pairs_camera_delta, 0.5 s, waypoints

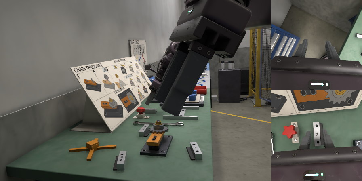R 65 54 1100, -44 84 33, 31 -20 93, 31. L 42 10 286, -43 89 14, -7 -18 98, 48. Base. Camera 319, -8 -98 -18

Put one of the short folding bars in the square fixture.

R: position x=+1 y=+34 z=+6 rotation rx=+0.0 ry=+0.0 rz=+0.1 | L: position x=+0 y=+0 z=+0 rotation rx=-0.1 ry=+0.0 rz=+0.0 | base forward=+0 left=+0 turn_left=+0.0
